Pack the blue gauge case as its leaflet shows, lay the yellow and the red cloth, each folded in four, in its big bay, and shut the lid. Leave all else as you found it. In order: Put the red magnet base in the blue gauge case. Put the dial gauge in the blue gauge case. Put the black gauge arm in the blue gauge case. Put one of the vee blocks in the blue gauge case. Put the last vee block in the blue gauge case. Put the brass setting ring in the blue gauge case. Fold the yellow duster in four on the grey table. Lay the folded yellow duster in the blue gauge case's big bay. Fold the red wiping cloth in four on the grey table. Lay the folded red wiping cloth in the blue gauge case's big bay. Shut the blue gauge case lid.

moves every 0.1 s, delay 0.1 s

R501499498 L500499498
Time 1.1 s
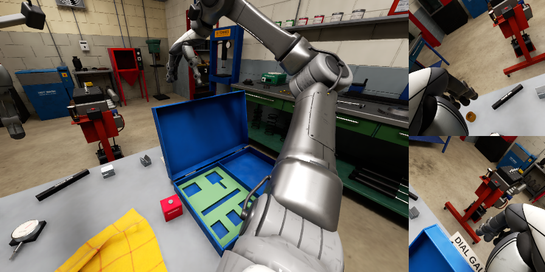C529 R483521385500600500417500555104t509490633i525612635m507613635r489613631e575516353 L411529316500600500583500445104t509510633i525388635m506387635r489387631e395496225 E444529

E510505
E534517
E567535
E599551
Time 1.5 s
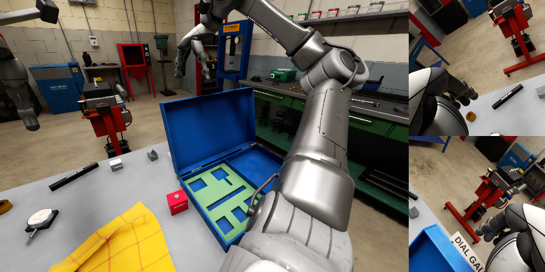C531 R495520387500600500421500561104t509490633i525612635m507613635r489613631e584515348 L418528323500600500579500439104t509510633i525388635m506387635r489387631e395495233 E448531

E621563
E628566
E618561
E593548
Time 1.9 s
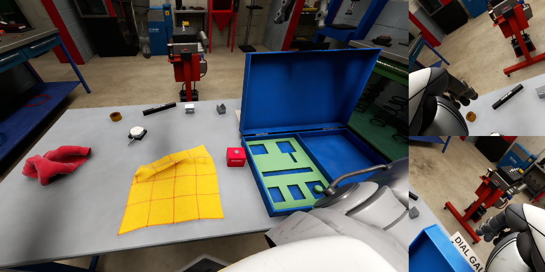C546 R573515373500600500460500592104t509490633i525612635m507613635r489613631e632509296 L475523354500600500539500408104t509510633i525388635m506387635r489387631e411490287 E477546

E557530
hold
hold
hold
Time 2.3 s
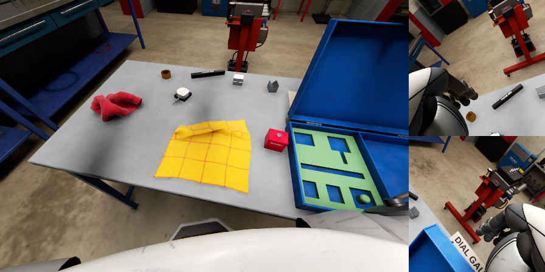C554 R607512352500600500485500599104t509490633i525612635m507613635r489613631e645507263 L507520359500600500515500401104t509510633i525388635m506387635r489387631e429487310 E492554

hold
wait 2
L501498501499499497500
L503496504497498494500
L505494508494496490500
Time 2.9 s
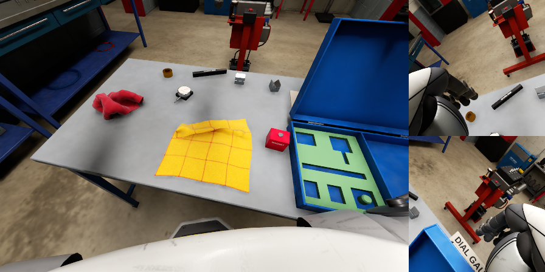C554 R608512352500600500486500599104t509490633i525612635m507613635r489613631e645507262 L508520360502600499515499401104t509510633i525388635m506387635r489387631e429488311 E492554

L508491513491495486500
L511489517488493482500
L513489519487492479500
L514489519487492478500
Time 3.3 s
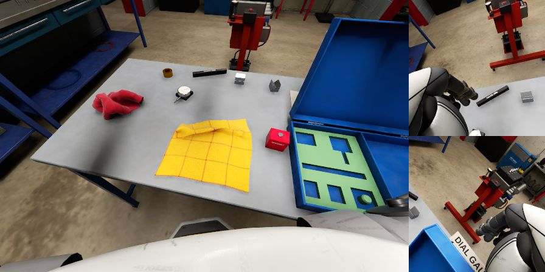C554 R608512352500600500486500599104t509490633i525612635m507613635r489613631e645507262 L513516365522597487521482404104t509510633i525388635m506387635r489387631e431492314 E492554

L513489520486492477500
L514489520486491477500
L514489519486491478500
L514489518487491478500
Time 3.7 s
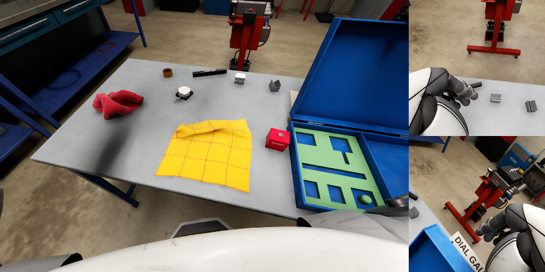C554 R608512351500600500486500599104t509490633i525612635m507613635r489613631e645507262 L522510375558576471521452415104t509510633i525388635m506387635r489387631e438501319 E492554

L515490518487491477500
L515490518486491477500
L514490518486492478500
L513492515488493480500
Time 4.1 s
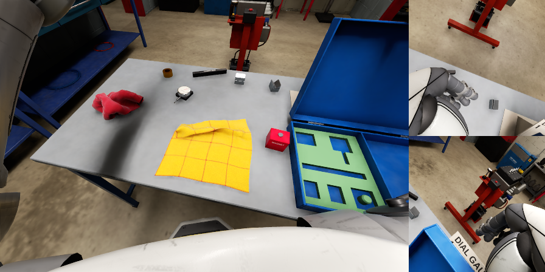C554 R608512351500600500486500599104t509490633i525612635m507613635r489613631e645507262 L529505382580550467513432428104t509510633i525388635m506387635r489387631e442507322 E492554

L512493512490493483500
L508495507493495488500
L504496504496497492500
hold
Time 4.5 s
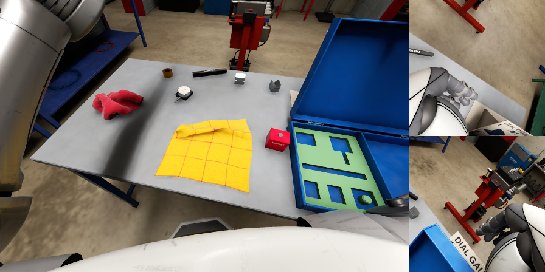C554 R608512351500600500486500599104t509490633i525612635m507613635r489613631e645507262 L535502388592524469501420440104t509510633i525388635m506387635r489387631e447513324 E492554

hold
hold
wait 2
L498499496
hold
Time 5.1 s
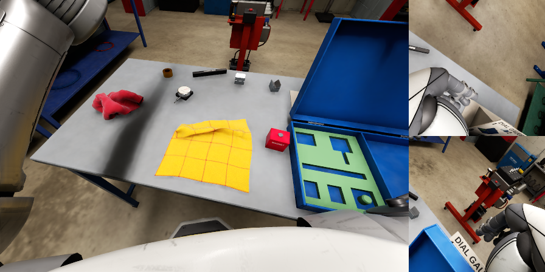C554 R608512351500600500486500599104t509490633i525612635m507613635r489613631e645507262 L535501389593521470499419441104t509510633i525388635m506387635r489387631e447514324 E492554

hold
hold
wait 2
Lr500505501
Lr499529498
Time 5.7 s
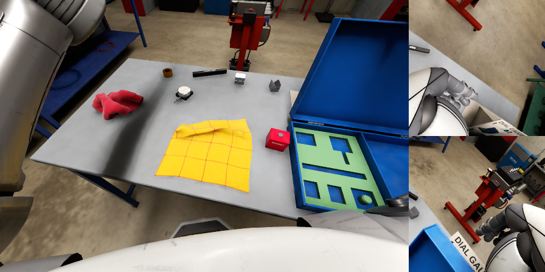C554 R608512351500600500486500599104t509490633i525612635m507613635r489613631e645507262 L535501389593521470499419441104t509510633i525388635m506387635r489387631e446514324 E492554

Li501500500r499563474
Lr500560447
Lr505531450
Lr501507473
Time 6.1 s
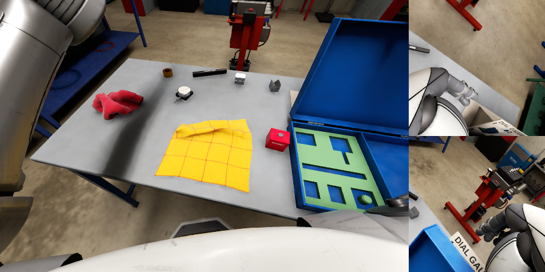C554 R608512351500600500486500599104t509490633i525612635m507613635r489613631e645507262 L535501389593521470499419441104t509510633i526388635m506387635r488451603e446514324 E492554

Lr500501492
Lr500500494
B499499498
Lr500499497 B494493491
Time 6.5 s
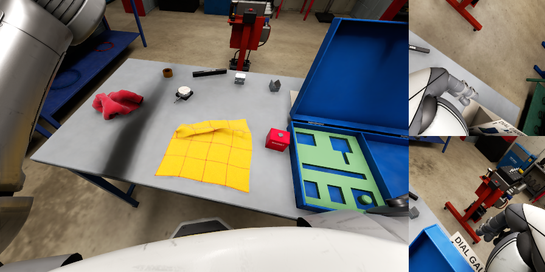C554 R608512351500600500486500599104t509490633i525612635m507613635r489613631e645507262 L535501389593521470499419441104t509510633i526388635m506387635r489458574e446514324 E492554

B487483479
L504498495 B480473466
B473465455
B466459447
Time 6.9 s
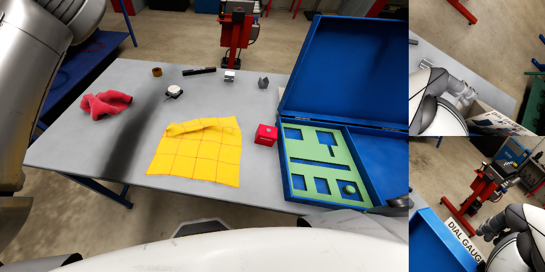C554 R608512351501600500486501599104t509490633i525612635m507613635r489613631e647507261 L536501388593520470499419441104t509510633i526388635m506387635r489457571e448514324 E492554

B462454440
B460452436
B458451434
B459452435
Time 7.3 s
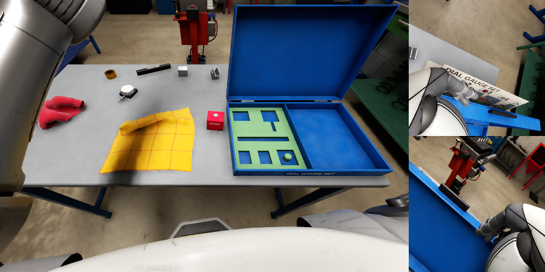C554 R608512351500600500486500599104t509490633i525612635m507613635r489613631e645507262 L535501388593521470499419441104t509510633i526388635m506387635r489457571e446514324 E492554

B462454439
B466459445
B471465454
B478473464
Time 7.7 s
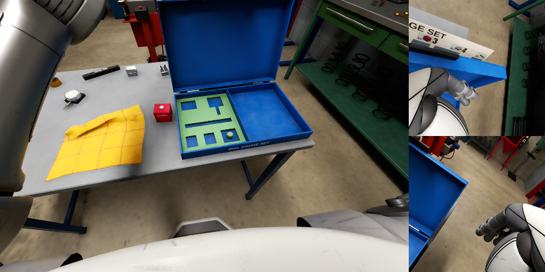C554 R607512351499600500486500599104t509490633i525612635m507613635r489613631e643507262 L535501388593521470499419441104t509510633i526388635m506387635r489457571e445514325 E492554

B486482476
B494491488
R496499501
hold
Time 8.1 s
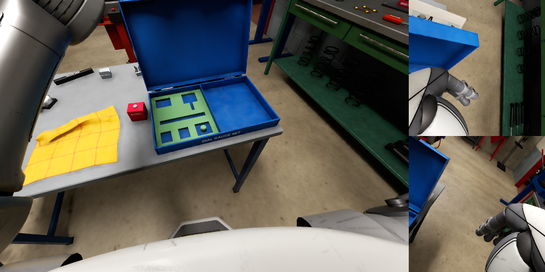C554 R607512352499600500486500599104t509490633i525612635m507613635r489613631e643506263 L534501389593521470499419441104t509510633i526388635m506387635r489457571e444514325 E492554

hold
hold
hold
hold
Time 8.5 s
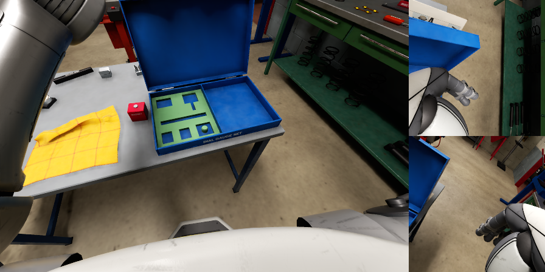C554 R608512351500600500486500599104t509490633i525612635m507613635r489613631e645507262 L535501389593521470499419441104t509510633i526388635m506387635r489457571e446514324 E492554

hold
hold
hold
L495502496501501502500t500497501i500502501m500501500
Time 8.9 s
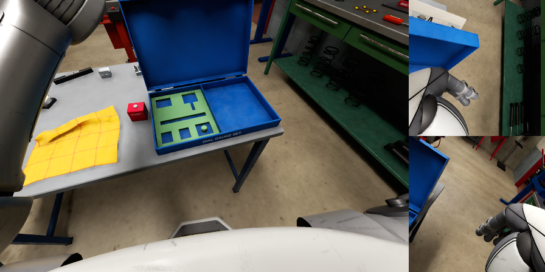C554 R607512351500600500486500599104t509490633i525612635m507613635r489613631e645507262 L535501389593521470499419441104t509510633i526388635m506387635r489457571e446514324 E492554

L490507494502501504500t501494501i500505501m500505500
L480514492503502506500t501491500i500508500m500508500
L472519490504504509500t502490500i500508499m500510500
L465525488505505513500t502491500i500506499m500510500
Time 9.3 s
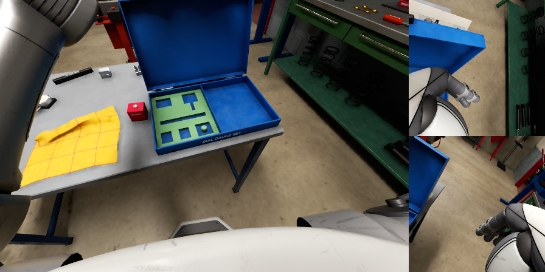C554 R607512351500600500486500599104t509490633i525612635m507613635r489613631e644507262 L531505387591527469503421439094t510503634i526394637m506392635r489457571e440515325 E492554

L462528486505506515500t502490500i500506499m500510500
L460530485506506515500t502490500i500508500m500510500
L460531485507506515500t501496500i500509500m500505500
L460531485507507515500t501497500i500505500m500505500
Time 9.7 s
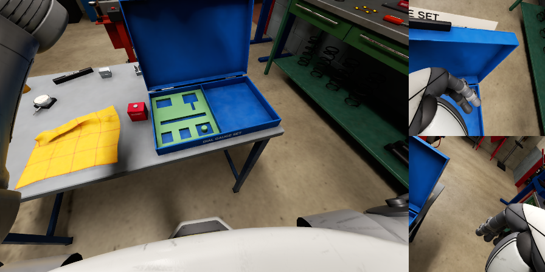C554 R608512351500600500486500599104t509490633i525612635m507613635r489613631e645507262 L515518382582547466513428432069t512491634i526404635m506406635r489457571e425518324 E492554

L460531485507507515500i500501500m500501500
L460531485507506515500t500489499i500504500m500505499r500500498
L461530485507506515500t499500500i500501500m501500500r500500501
L461531485508506515500t500493500i500505500m500505500r500500499
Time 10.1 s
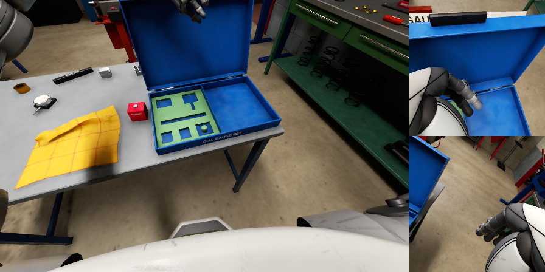C554 R608512351500600500486500599104t509490633i525612635m507613635r489613631e645507262 L498533375566567466521439423059t513485634i526410635m506410635r489457571e410520320 E492554

L461531485508506514500t499504500i500499500m500500501r500500501
L460532484508506514500i500499500m500499500
L461531484509506514500
L461531484509506514500m500499500
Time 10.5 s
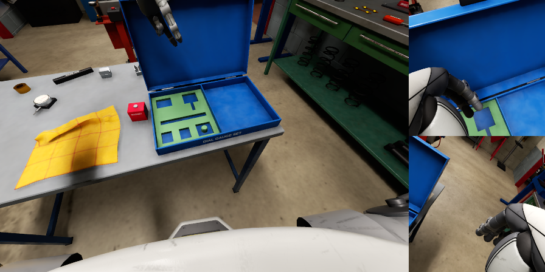C554 R608512351500600500486500599104t509490633i525612635m507613635r489613631e645507262 L480548369547583470526455415058t513485634i526411635m507412635r489457571e395522314 E492554

L461531484509506514500
L461532484509506513500
L462532484510506513500
L461532484510506512500
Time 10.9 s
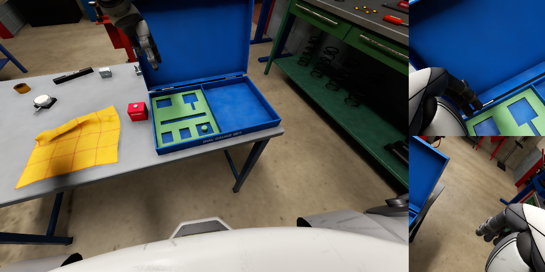C554 R608512352500600500486500599104t509490633i525612635m507613635r489613631e645507262 L462562363527594480526473407060t512487634i526411635m507411635r489457571e382525305 E492554

L461532484510506512500
L464532485510505511500
L470531487509505510500
L477527490506503508500
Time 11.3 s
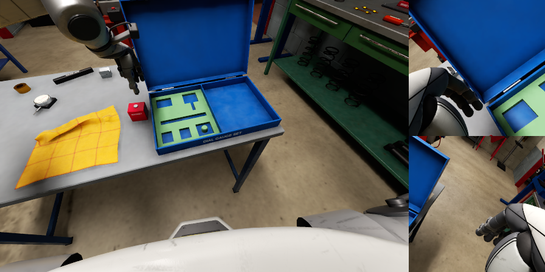C554 R608512352500600500486500599104t509490633i525612635m507613635r489613631e645507262 L446577358509599494521492402060t512487634i526411635m507411635r489457571e370528293 E492554

L484522493504502505500
L492515496
L497509498
hold
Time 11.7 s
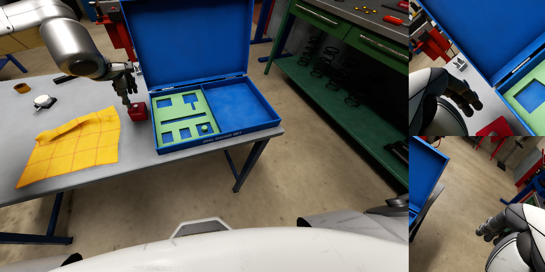C554 R608512352500600500486500599104t509490633i525612635m507613635r489613631e645507262 L438587355500600500517500401060t512487634i526411635m507411635r489457571e365531288 E492554

L500500499
hold
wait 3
L500499500
hold
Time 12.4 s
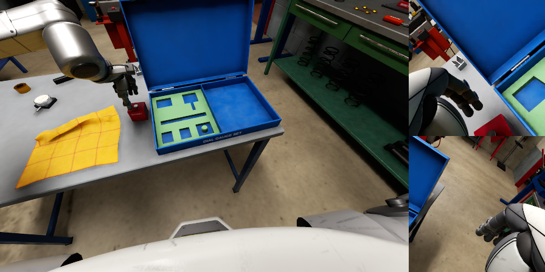C554 R608512352500600500486500599104t509490633i525612635m507613635r489613631e645507262 L438588355500600500517500401060t512487634i526411635m507411635r489457571e365532288 E492554

hold
hold
L499503500
L499508500
L499514500
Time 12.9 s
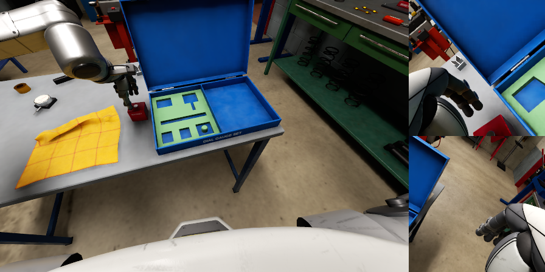C554 R608512352500600500486500599104t509490633i525612635m507613635r489613631e645507262 L438589356500600500517500401060t512487634i526411635m507411635r489457571e365532289 E492554

L498518500
L499520500
L499518499
L499514498
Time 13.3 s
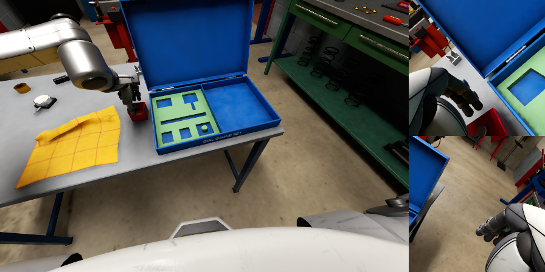C554 R608512352500600500486500599104t509490633i525612635m507613635r489613631e645507262 L438597356500600500517500402060t512487634i526411635m507411635r489457571e365536289 E492554

L500508499
L500503499
hold
hold
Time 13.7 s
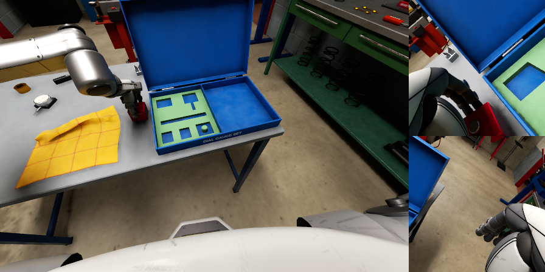C554 R608512352500600500486500599104t509490633i525612635m507613635r489613631e645507262 L438600356500600500517500401060t512487634i526411635m507411635r489457571e365538290 E492554

Lt500498500i500502500m500502500
Lt501495500i500505500m500505500
Lm500505500
Lt501496500i500505500m500505500
Lt501496500i500505500m500505500
Li500505500m500505500
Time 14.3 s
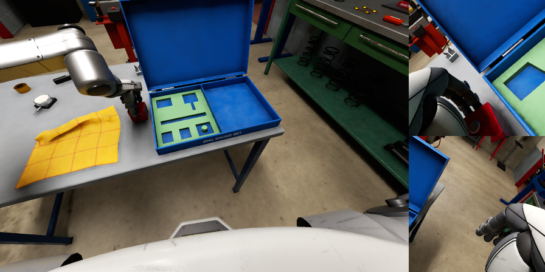C554 R608512352500600500486500599104t509490633i525612635m507613635r489613631e645507262 L438600356500600500517500401050t513482634i526416635m507416635r489457571e365538290 E492554

Lt500501500i500505500m500505500
Lt500494500i500503500m500503499
Lt502479496i499509498m500509497r500499497
Lt503465491i498515496m500515495r500500497
Lt503463489i498518496m499517494r500500497
